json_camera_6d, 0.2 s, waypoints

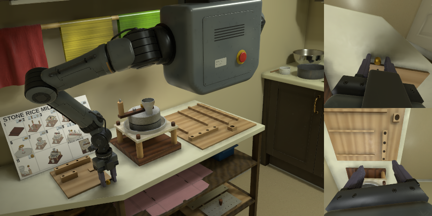R 170 -103 1573, 7 92 38, 73 21 -65, 78. L -229 312 1301, 7 92 38, -80 28 -53, 41. Base. Camera 776, -6 -93 -37
{"right": {"position": [0.170, -0.103, 1.573], "rotation": [0.680, -0.321, 0.660, 0.730, 0.209, -0.650], "gripper": 0.078}, "left": {"position": [-0.229, 0.312, 1.301], "rotation": [0.596, 0.264, -0.758, -0.800, 0.277, -0.533], "gripper": 0.041}, "base": [0.000, 0.000, 0.000]}

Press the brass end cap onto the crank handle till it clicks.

{"right": {"position": [0.170, -0.103, 1.573], "rotation": [0.680, -0.320, 0.660, 0.730, 0.209, -0.650], "gripper": 0.078}, "left": {"position": [-0.230, 0.311, 1.301], "rotation": [0.597, 0.266, -0.757, -0.799, 0.278, -0.533], "gripper": 0.001}, "base": [0.000, 0.000, 0.000]}
